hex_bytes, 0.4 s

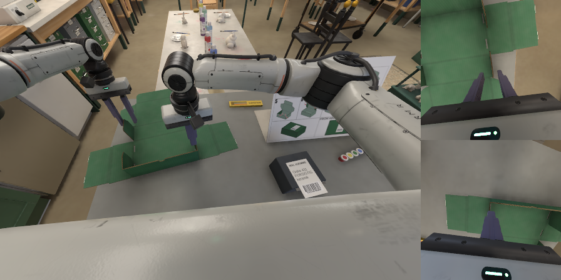R -62 423 271, 0 100 1, -97 0 -26, 0. L -349 455 392, 7 97 -23, -96 0 -28, 40. Base. Head -5 57. Camera 513, 0 84 54, 100 0 0

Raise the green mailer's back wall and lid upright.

800800800800800800FEF7FD8078067F48007FDF72800800800800800
